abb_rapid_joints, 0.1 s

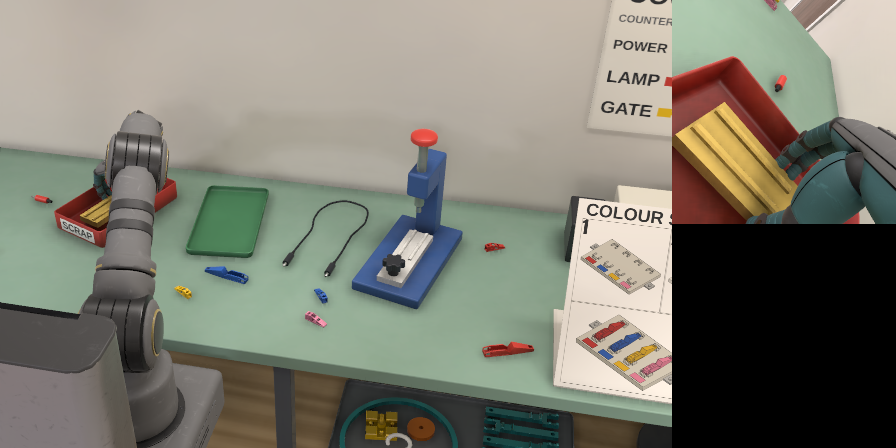R joints -10 52 14 65 23 39 -69, 593 259 33, 8 -4 -100, 36 93 -1, 43, tips 12 9 105, 18 64 105, 3 64 105. Torso joints 513. Base. Camera -762 -463 1010, 80 16 -58, 20 -98 1
MoveAbsJ [-9.9,52.0,14.3,65.5,23.3,38.9,-69.2], vmax, fine, tool0;
g_MoveTo 42.6;
Set_thumb [12.4,9.0,104.6];
Set_index [17.9,64.0,105.2];
Set_middle [3.0,64.4,105.2];
Set_torso [512.7];
Set_base [0.0,0.0,0.0];

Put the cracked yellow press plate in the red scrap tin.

MoveAbsJ [-9.7,53.2,14.6,65.8,23.7,37.5,-70.2], vmax, fine, tool0;
g_MoveTo 28.0;
Set_thumb [12.4,19.5,103.6];
Set_index [17.9,57.5,104.2];
Set_middle [3.5,60.4,104.7];
Set_base [0.0,0.1,0.0];
